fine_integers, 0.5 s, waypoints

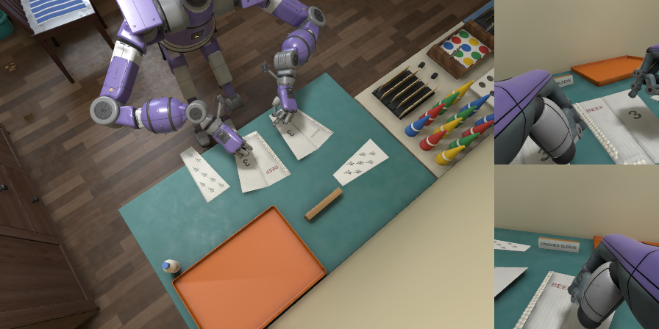R 567 -41 79, 26 53 -81, 95 0 31, 0, tips 21 44 80, 17 48 125, 6 44 75, -10 40 66. L 522 90 78, 26 -53 -81, -95 1 -31, 0, tips 21 -44 80, 18 -47 124, 7 -44 74, -10 -40 66. Base. Camera 937 -250 1021, -32 17 -93, 46 89 1
56679,-4145,7917,-19129,-20899,-8884,0,2132,4397,8026,1717,4795,12458,580,4399,7480,-1001,4037,6612,52236,8971,7837,19032,-20966,8866,0,2131,-4369,8036,1764,-4725,12439,663,-4352,7419,-982,-3986,6610,0,0,0

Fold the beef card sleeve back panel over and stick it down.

60248,-11138,5159,-18932,-20870,-8601,0,2132,4405,8032,1631,4700,12433,578,4374,7502,-979,4021,6677,59528,6377,5295,19342,-20662,8628,0,2174,-4445,8069,1762,-4730,12459,665,-4352,7411,-989,-4004,6635,5,-33,2
